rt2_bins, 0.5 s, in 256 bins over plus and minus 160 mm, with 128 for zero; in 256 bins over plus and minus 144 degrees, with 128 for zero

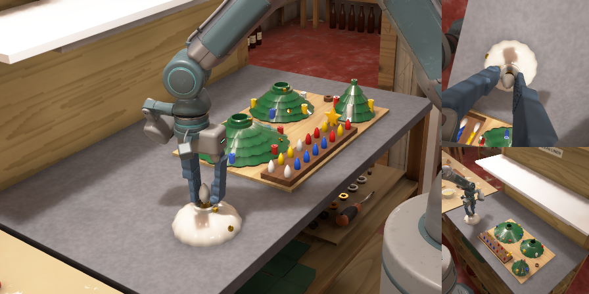R 417 315 73, 0 -1 -100, 89 45 0, 30. Camera -447 891 690, 72 -53 -45, -61 -79 -6

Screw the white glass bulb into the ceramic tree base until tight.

0 120 133 128 128 128 179 171
